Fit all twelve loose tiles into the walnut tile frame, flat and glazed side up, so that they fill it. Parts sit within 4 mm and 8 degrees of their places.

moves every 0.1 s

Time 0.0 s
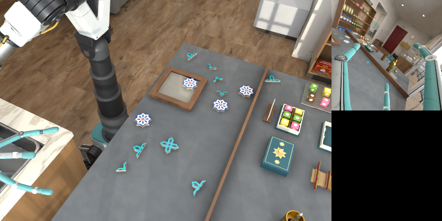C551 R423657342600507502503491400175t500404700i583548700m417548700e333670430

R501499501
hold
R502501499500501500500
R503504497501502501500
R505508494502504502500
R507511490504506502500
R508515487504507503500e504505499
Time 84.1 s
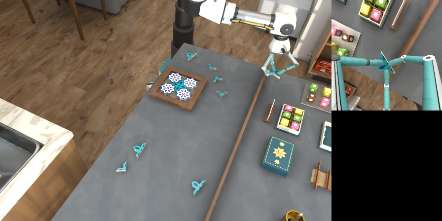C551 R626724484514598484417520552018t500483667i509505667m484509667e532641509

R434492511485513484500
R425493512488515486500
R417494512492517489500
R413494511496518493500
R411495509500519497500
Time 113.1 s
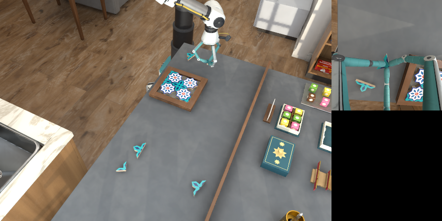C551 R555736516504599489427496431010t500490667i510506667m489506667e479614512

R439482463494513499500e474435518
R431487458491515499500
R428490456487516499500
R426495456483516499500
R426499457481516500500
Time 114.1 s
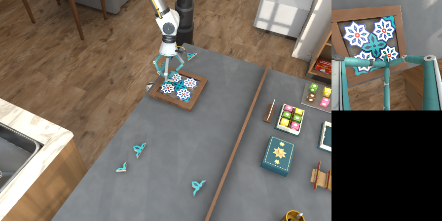C551 R502733484496597475407487465010t500490667i510506667m489506667e470582523

R475502475515506497500e485516503
R480506479516505496500
R484511484518503496500
R491512490514502496500
R497511496
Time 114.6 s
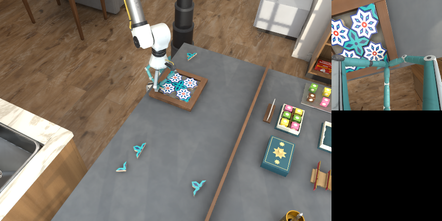C551 R494736477498600497405498470010t500490667i510506667m489506667e464590524

R501508500503500498500
R501505502
hold
hold
hold
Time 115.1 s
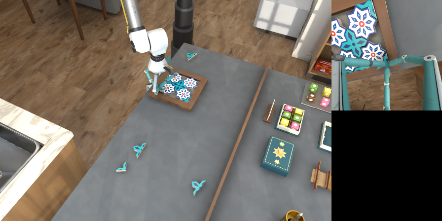C551 R494739476500600499405500470010t500490667i510506667m489506667e464593523

hold
hold
R501500501501499498500
R500502500501498497500
R500505500501498497500
R500506500
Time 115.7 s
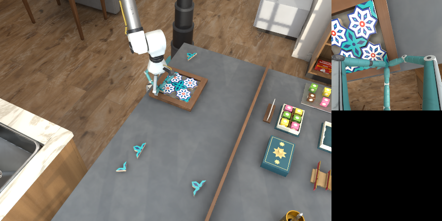C551 R494740476503600501405503468010t500490667i510506667m489506667e464594523

R500507501
R501506501
hold
R501502502
hold
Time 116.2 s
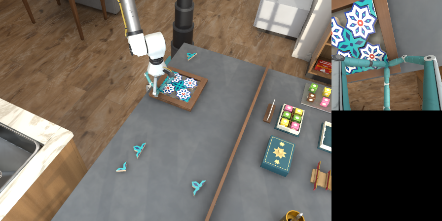C551 R494742476503600501405503468010t500490667i510506667m489506667e464596522

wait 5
R501499501
hold
Rt500503498i497496498m502498499
R501498501
hold
hold
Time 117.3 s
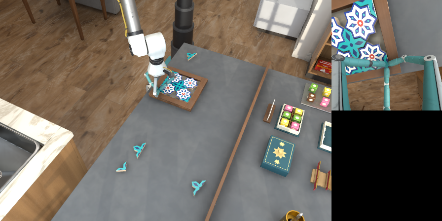C551 R494743476503600501405503468010t500489667i510506667m490506667e464597522

Rt500502499i499498499m501499499
R500497501t500501500i499500500m500500501
R500494501t500499500i501501500m499501500
R500491501t500498500i502501500m498501500
R501487502t500497500i503501500m497501500
R501481502499500500500t500492500i506503500m494503500
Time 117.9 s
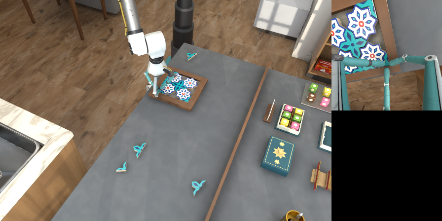C551 R494741476503600501405503468015t500487667i512507668m488507668e464595523

R505462505493500500500t500488500i510506500m491506500
R510444508487501501500i508505500
R515444512483500502500
R519456514482500502500e515452511
R522470515483500501500e522463504
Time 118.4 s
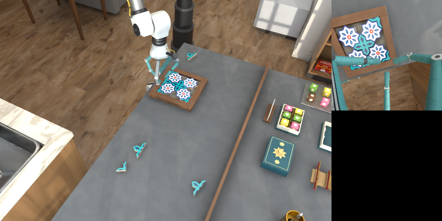C551 R497724478501599484405496469037t500475667i522512668m479513668e465577529

R523477515484500500500e523471501
R529478518485500499500e517479502
R543476523487499497500
R558475528491499495500
R568478531498499494500
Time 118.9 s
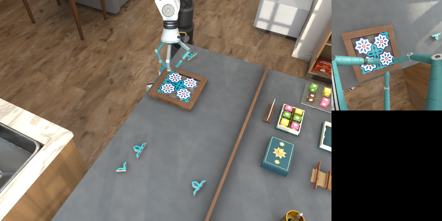C551 R511714484503594466405492469037t500475667i522512668m479513668e470568531

R573484532504499494500
R574492534506499495500
R575498535505499495500
R574502536502500495500
R570504534501500496500
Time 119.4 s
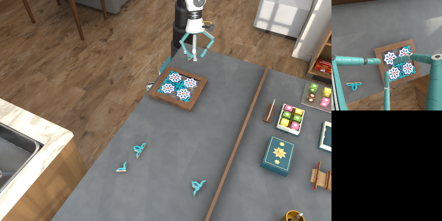C551 R538711495510595470405499468037t500475667i522512668m479513668e471578524

R563506529503500497500
R553508523506500500500
R539512516510500503500
R526512511511500504500
R514509506509500503500
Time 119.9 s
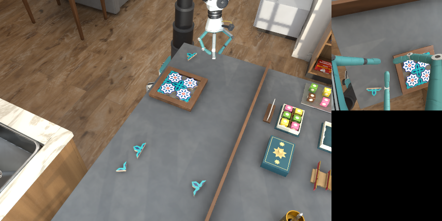C551 R561715504510597479405502468037t500475667i522512668m479513668e477601514

R506504504505500502500
hold
hold
hold
hold
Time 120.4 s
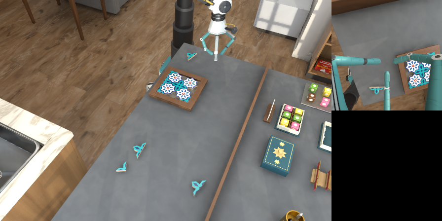C551 R563717505508598483405502468037t500475667i522512668m479513668e478605513

B498500501
B489499503
B476498507
B463497512
B452496516
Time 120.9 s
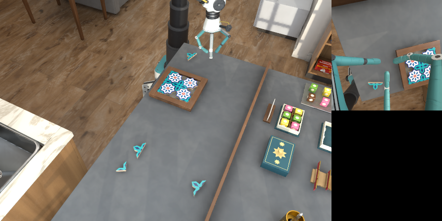C551 R556717511508598484406502466037t500475667i522512668m479513668e472605516

B444495518
B440495519
B439495519
B442495519
B448496517
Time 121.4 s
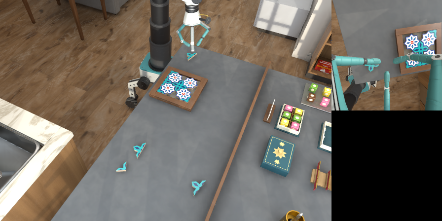C551 R535717523510598484409502459037t500475667i522512668m479513668e452605522

B457497513
B469498509
B483499506
B495498502
B499493500
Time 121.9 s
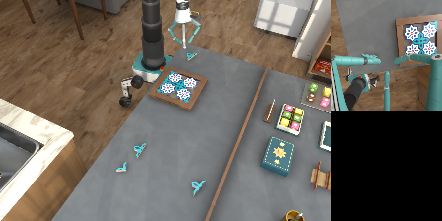C551 R527717528510598484410502457037t500475667i522512668m479513668e442605525

B497484500
B494474501
B492465502
B490458502
B488452502
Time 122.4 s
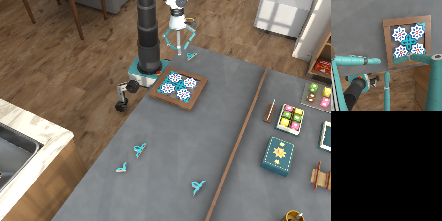C551 R519717513510598484410502456037t500475667i522512668m479513668e435604512

B486448502
B485445503
B485443503
B485441502
B485441502
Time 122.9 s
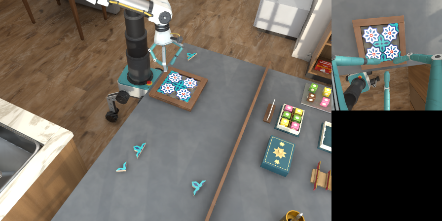C551 R502717486510598485410502456037t500475667i522512668m479513668e419605485

B486443503
B486446503
B487450502
B489456501
B491463501
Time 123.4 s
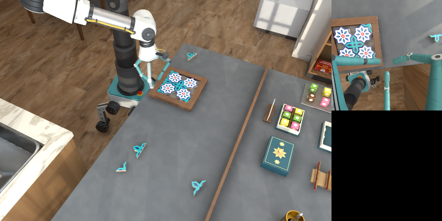C551 R488717462510598485411502455037t500475667i522512668m479513668e404605460

B493471501
B495480501
B497489501
B499495500
B501492500
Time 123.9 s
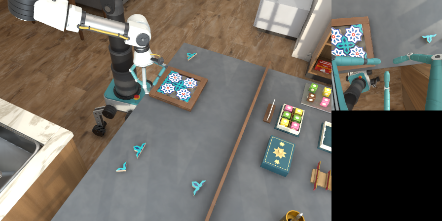C551 R485717456510598484411502455037t500475667i522512668m479513668e400606451

B504483500
B507471500
B509461499
B510453499
B511448500
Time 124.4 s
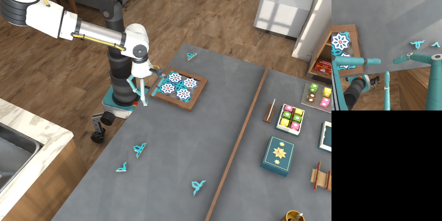C551 R483717437510598484411502455037t500475667i522512668m479513668e398605435

B512446500
B512445499
B513446499
B512448499
B511451499
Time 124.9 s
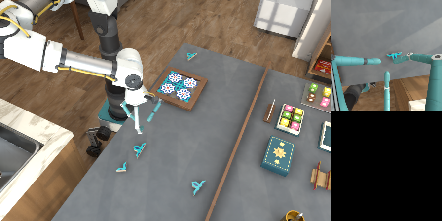C551 R479717405510598485411502455037t500475667i522512668m479513668e395605404

B510456500
B509463500
B506472499
B504482499
hold
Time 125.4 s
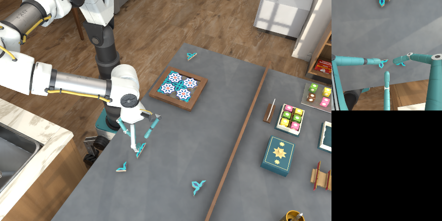C551 R478717389510598485411503455037t500475667i522512668m479513668e393605386

hold
hold
hold
hold
hold
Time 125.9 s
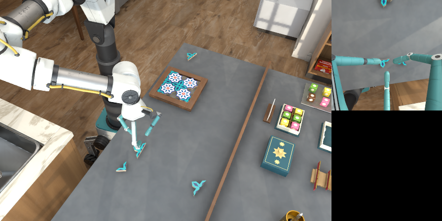C551 R478716391510598484411502455037t500475667i522512668m479513668e393605386

hold
hold
hold
hold
hold
R499497503501505500500t500495500i504503500m496502500
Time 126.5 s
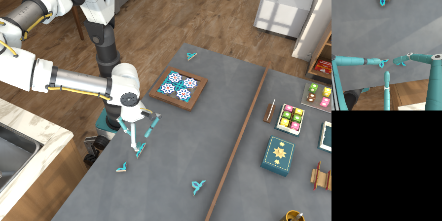C551 R478717390510598485411502455038t500475667i522513668m478513668e393605386

R498495504503511500500
R497494507505522500500i503502500
R496495510508531500500
R495498513509539500500
R495503514510543501500
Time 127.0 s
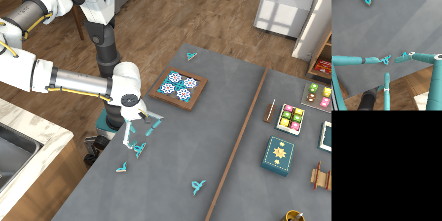C551 R476716393506599490401505490046t500470667i526515668m475515668e393605386

R495516514509545502500
R495533513509543503500
R496560511507536502500
R497578508505526502500
R497570506502515501500
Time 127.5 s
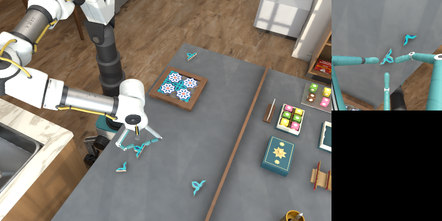C551 R475735398500600500408500540046t500470667i526515668m475515668e396618385

R498546504
R498523503500503500500
R499510502
hold
hold
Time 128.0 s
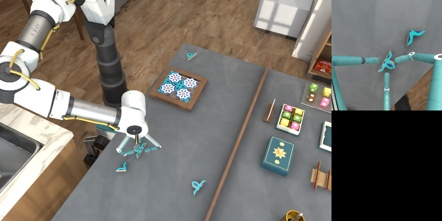C551 R474744398500600500410500543046t500470667i526515668m475515668e398627385

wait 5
R499499501
hold
hold
R499498501
hold
hold
hold
R500503502499499500500t500505501i496497500m505497500
R500506502t500505501
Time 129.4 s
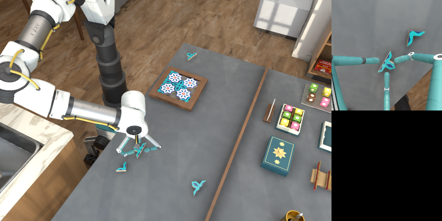C551 R474745398500600500410500543041t500473668i524514668m477513668e398627385

R500508502t500505500i496497500m505497500
R500506502t500506500i495498500m505497500
Rt500506500i495498500m505497500
Rt500505500i495498500m505497500
Rt500506500i496497500m505497500
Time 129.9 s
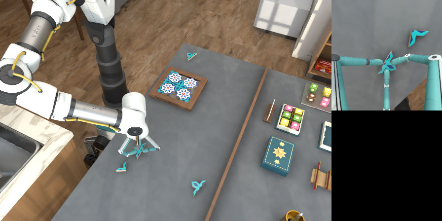C551 R474747398500600499410500543024t500482668i517510668m484509668e399629385

R499499501t500506500i500499500m501500500
Rt500506499
Rt500506499
Rt500501499i499500499m501499499
Rt500501499i496498498m504497498
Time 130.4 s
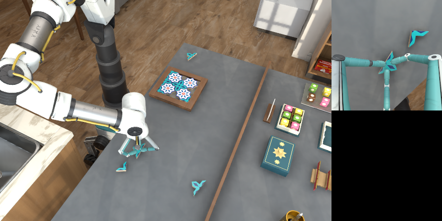C551 R474747398500600499410500543019t500489667i517509668m485509668e399629385

Rt500501499i495498498m505497497
Rt500502499i495498498
hold
Ri496499498m504499498
Rt500499500
R500497502
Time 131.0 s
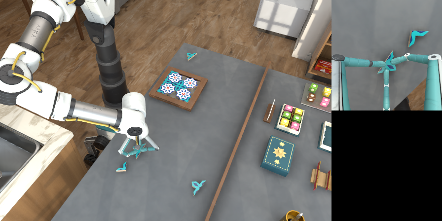C551 R474747398500600499410500543018t500490666i517509667m485507668e399629385

R500494502
R500489502
R500483502t500501500
R502478504498498498500
R506474508495496496500
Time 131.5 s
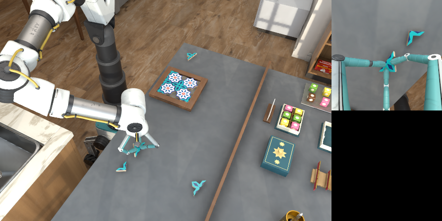C551 R475742398501600498409502542018t500490666i517509667m485507668e398626385

R512474515490491493500
R520477523487487490500
R531480533489482492500
R541483543494477495500
R551485554498472499500i495499498m505499498
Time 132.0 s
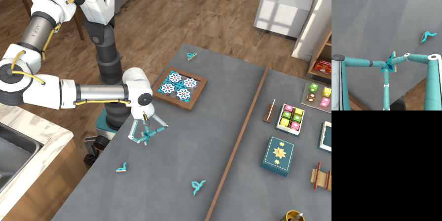C551 R486734408512598488403514520018t500491666i517509667m485507668e400629385

R556488566500468502500
R556490578500466503500
R553492586500465503500e569565522
R546494592500464502500
R539495595499463501500
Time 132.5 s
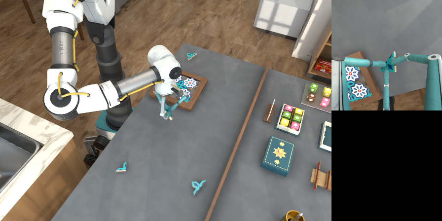C551 R508731439513599494404511474018t500491666i517509667m485507668e424657391

R530498597499463499500
R522499596498464498500
R515501593498464497500
R511502588498465497500
R514504580499467497500
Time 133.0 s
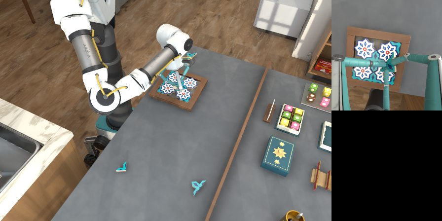C551 R517732476517599499429511431018t500491666i517509667m485507668e450671406

R520505571499470498500
R524506559499474505500
R524507549498479512500
R519509536497485515500
R513511525497490514500
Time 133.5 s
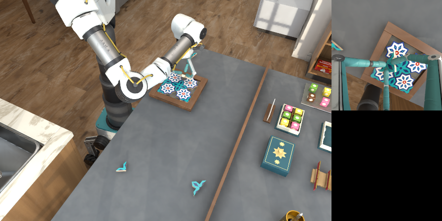C551 R526735497506600501453503412018t500491666i517509667m485507668e470675423

R507511514
R502510507
R500508503500499502500
hold
R500503501
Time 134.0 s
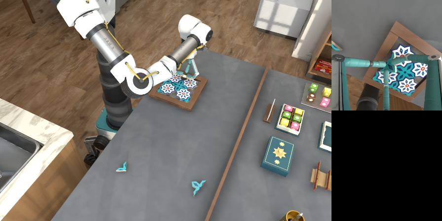C551 R527739499500600500456500410018t500491666i517509667m485507667e475675428

hold
hold
hold
hold
hold
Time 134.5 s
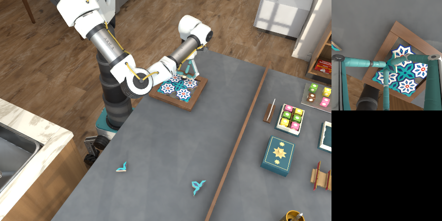C551 R527739499499600500456500410017t500491666i517508667m485507667e475676428

hold
hold
hold
hold
hold
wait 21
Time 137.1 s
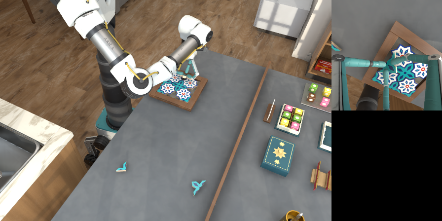C551 R527739499500600500456500410017t500491666i517508667m485507667e475676428

hold
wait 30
R499496502
R500494502
R502492506501500499500
R505493511503500498500
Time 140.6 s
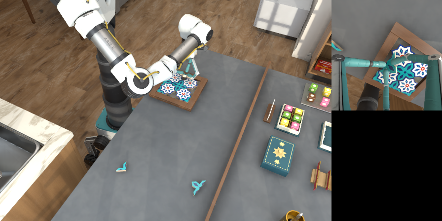C551 R527738500500600500456500410017t500491666i517509667m485507667e475675428

R510495520506500496500
R515497528508500495500e500507510
R518498535510500494500e500510514
R520499539512500494500
R521500540512500493500
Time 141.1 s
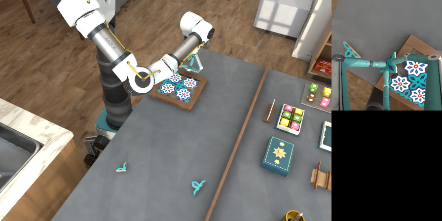C551 R534737512507599513456514411017t500491666i517509667m485507667e476678432

R520500538512500493500
R517502532510500494500
R512505524507500496500
R507510515
R503515507502500499500
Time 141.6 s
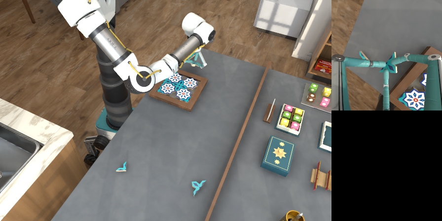C551 R541739523513596523457526413017t500491666i517509667m485507667e476681437

R500518503
R499518501
R499515501
R499512501
R499508501
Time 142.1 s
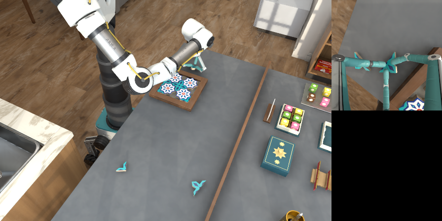C551 R541745523513596524458527414017t500491666i517508667m485507667e474683438

R499505501
hold
R500504501
hold
hold
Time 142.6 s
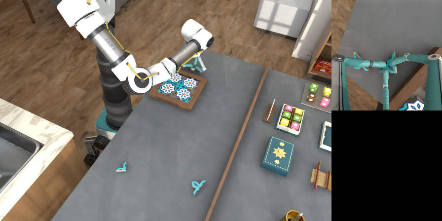C551 R541746523513596524458527414017t500491666i517508666m484506666e474683438

hold
hold
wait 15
R499502502t500498500i497500500m504501500
R499501502t500490501i502503501m498505501
Rt500482502i507506502m492508502
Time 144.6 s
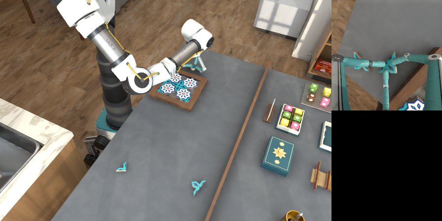C551 R541746523513596524458527414020t500487666i517508666m484507666e474683438

R500500501t500483501i509506502m490508502
R499497501498500501500i509505502m490506502
R499496500495500502500t500497500i507504502m492505502
R500494501492500504500i505504502m498501500
R500494501488500506500i502502501
